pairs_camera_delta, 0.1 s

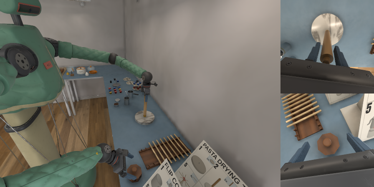R -44 408 700, 68 58 45, 16 48 -86, 110. L 50 49 1111, -3 88 48, 10 48 -87, 40. Base. Camera 789, 3 -88 -48

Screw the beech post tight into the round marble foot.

R: position x=+0 y=+0 z=+0 | L: position x=+0 y=+0 z=+1 rotation rx=+0.8 ry=-23.8 rz=-12.8 | base forward=+0 left=+0 turn_left=+0.0
